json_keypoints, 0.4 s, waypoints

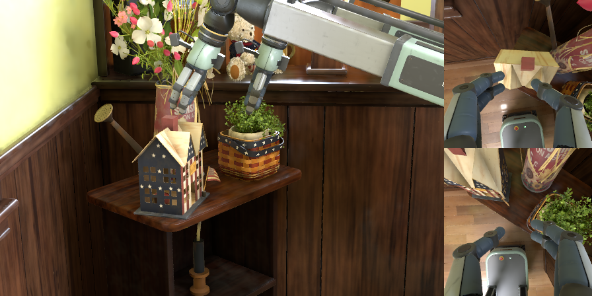R 616 -170 947, 34 0 -94, 0 -100 0, 43, tips 0 -31 145, 12 29 146, -12 29 146. L 749 -32 985, 42 -7 -91, -18 -98 -1, 44, tips 0 31 146, 12 -30 146, -12 -30 146. Camera 461 1502 1361, 13 -95 -30, -99 -13 -2
{"right": {"points": [575.5, -169.8, 1059.7, 616.1, -138.2, 946.8, 616.1, -201.2, 946.7], "thumb": [0.0, -30.7, 145.4], "index": [11.5, 29.4, 146.1], "middle": [-11.5, 29.3, 146.3]}, "left": {"points": [699.3, -22.9, 1093.5, 743.5, -62.9, 984.6, 755.0, -0.2, 985.0], "thumb": [0.0, 30.7, 145.6], "index": [11.5, -30.1, 146.2], "middle": [-11.5, -30.1, 146.3]}}

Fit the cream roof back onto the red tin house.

{"right": {"points": [575.4, -169.8, 1059.7, 616.0, -138.0, 946.9, 616.0, -201.4, 946.7], "thumb": [0.0, -31.0, 145.0], "index": [11.5, 29.5, 146.1], "middle": [-11.5, 29.2, 146.4]}, "left": {"points": [672.1, 6.3, 1111.0, 716.0, -33.7, 1001.9, 727.6, 29.2, 1002.3], "thumb": [0.0, 30.7, 145.7], "index": [11.5, -30.2, 146.1], "middle": [-11.5, -30.3, 146.2]}}
